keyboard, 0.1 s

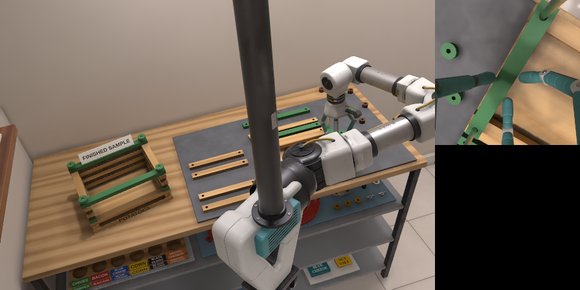R 333 1057 1152, 12 99 5, -96 13 -25, 36, tips 0 -25 199, 21 12 199, -20 12 200. Base. Camera 1144, -7 66 74, 99 11 0

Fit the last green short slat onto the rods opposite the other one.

> a7 r19 w6 q1 j1 z2
